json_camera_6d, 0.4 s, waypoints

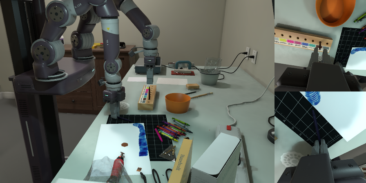R -97 103 976, 1 94 34, -54 29 -79, 7. L 61 -51 1052, 1 94 35, -13 35 -93, 16. Base. Camera 442, -1 -94 -34
{"right": {"position": [-0.097, 0.103, 0.976], "rotation": [0.839, 0.181, -0.512, -0.544, 0.291, -0.787], "gripper": 0.007}, "left": {"position": [0.061, -0.051, 1.052], "rotation": [0.992, 0.038, -0.121, -0.127, 0.345, -0.930], "gripper": 0.016}, "base": [0.000, 0.000, 0.000]}

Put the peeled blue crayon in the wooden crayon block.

{"right": {"position": [-0.094, 0.074, 0.968], "rotation": [0.886, 0.164, -0.433, -0.463, 0.338, -0.820], "gripper": 0.004}, "left": {"position": [0.061, -0.051, 1.053], "rotation": [0.992, 0.038, -0.121, -0.127, 0.346, -0.930], "gripper": 0.016}, "base": [0.000, 0.000, 0.000]}
